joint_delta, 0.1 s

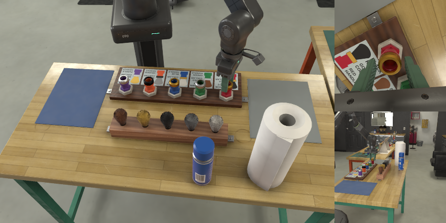R joints -40 53 80 0 46 -17, 519 296 852, 0 0 -100, 84 -54 0, 45. Torso joints 482. Camera 1212 88 1566, -64 -1 -77, 6 100 -6

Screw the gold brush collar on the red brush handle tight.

R500500499499501231500
